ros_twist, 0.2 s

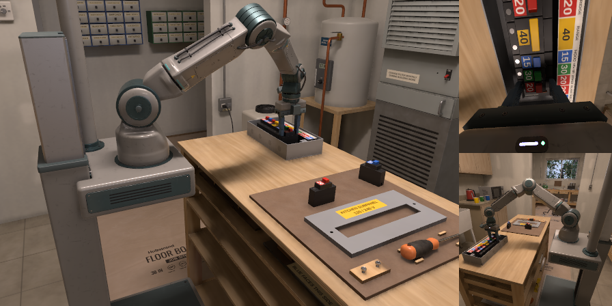R 644 124 76, 0 0 -100, 100 -1 0, 56. Base. Camera -120 -970 521, 39 84 -38, 91 -42 0

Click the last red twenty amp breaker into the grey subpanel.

twist: {linear: {x: -0.008, y: -0.026, z: 0.121}, angular: {x: 0.00, y: 0.00, z: 0.00}}
gripper: {position: 0.056}
cmd_vel: {linear: {x: 0.000, y: 0.000}, angular: {z: 0.00}}
